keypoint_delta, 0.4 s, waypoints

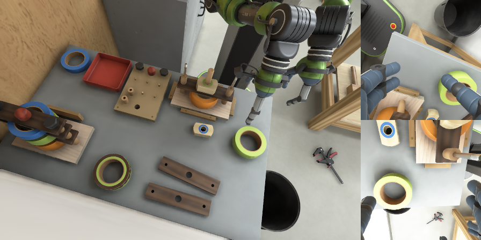R 248 523 321, 2 100 8, 17 -8 98, 126, tips 0 -72 145, 12 71 146, -12 71 147. L 399 568 377, -11 99 -9, 8 -8 -99, 57, tips 0 37 145, 12 -36 147, -12 -37 147. Base. Camera 1521, 5 91 42, 100 -6 0

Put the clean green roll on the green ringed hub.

R544610422511492483480512488t500500500i500501500m500500500 L500500500500500496500500505t500500500i500499500m500500500 B500500500
